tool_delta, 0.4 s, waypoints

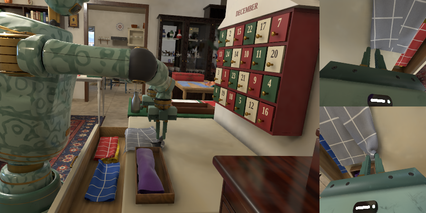R 23 315 881, 0 100 -1, 99 0 12, 14. L -19 315 1126, 0 100 -1, -99 0 -10, 14. Base. Camera 1118, 1 21 98, 100 -6 0

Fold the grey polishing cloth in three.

R500500499500500500486 L500500500
